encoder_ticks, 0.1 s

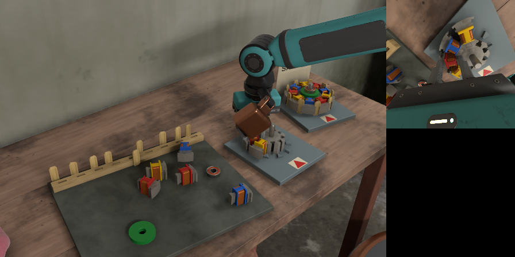R joints 45 0 115 0 65 -129, 460 -395 59, 0 0 -100, -99 10 0, 37. Camera 855 439 710, -22 -79 -57, -96 27 0
2558,2045,3358,2050,2787,582,37

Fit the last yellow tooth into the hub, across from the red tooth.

2557,2044,3357,2051,2788,582,37
